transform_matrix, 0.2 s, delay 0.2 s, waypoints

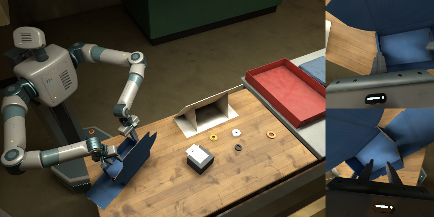R 653 -153 107, 5 33 -94, -73 -64 -26, 47. L 668 24 95, 25 6 -97, -4 -100 -7, 0. Base. Camera 1301 -605 1348, -38 55 -74, 84 55 -3
right matrix: 0.684 -0.728 0.049 0.653 -0.699 -0.635 0.329 -0.153 -0.208 -0.260 -0.943 0.107; gripper: 0.047
left matrix: 0.968 -0.043 0.249 0.668 -0.060 -0.997 0.057 0.024 0.245 -0.070 -0.967 0.095; gripper: 0.000
base: 0.000 0.000 0.000

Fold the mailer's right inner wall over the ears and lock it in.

right matrix: 0.270 -0.963 0.019 0.662 -0.956 -0.266 0.124 -0.195 -0.114 -0.052 -0.992 0.120; gripper: 0.060
left matrix: 0.967 -0.044 0.252 0.668 -0.059 -0.997 0.054 0.026 0.249 -0.067 -0.966 0.079
base: 0.000 0.000 -0.001
